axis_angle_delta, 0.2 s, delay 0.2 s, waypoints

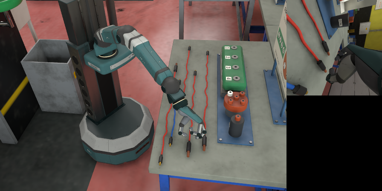R 847 -207 56, 27 -57 -78, 89 45 -2, 19, tips 17 23 107, 17 71 107, 6 43 74. Base. Camera 1319 -859 1029, -56 49 -67, 71 70 -8

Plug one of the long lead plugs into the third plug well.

position: 0.4 -1.4 -4.4; rotation: 0.32 -0.28 0.91 0.6; gripper: 2.0; thumb: 0.0 0.0 0.0; index: 0.0 0.0 0.0; middle: 0.0 0.0 0.1
